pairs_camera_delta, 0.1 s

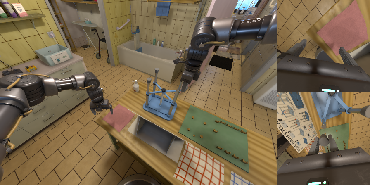R 256 -25 577, 4 72 69, 58 -58 57, 30. L -252 145 736, 0 71 70, 100 -3 3, 110. Base. Camera 729, 0 -71 -71

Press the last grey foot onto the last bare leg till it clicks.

R: position x=-21 y=-20 z=+9 grip=-2 | L: position x=+0 y=+0 z=+0 | base forward=+0 left=+0 turn_left=+0.0
